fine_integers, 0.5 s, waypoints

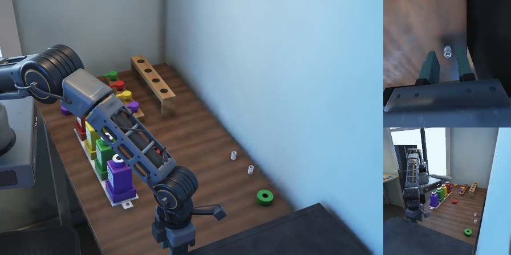R 491 -383 811, 0 -1 -100, 25 -97 1, 32. Base. Camera 338 -1093 1728, 19 76 -62, 98 -21 5
49115,-38322,81062,31097,3994,30,3161,0,0,0

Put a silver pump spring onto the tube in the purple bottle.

49153,-38268,78433,31108,3994,13,3161,1,1,-1
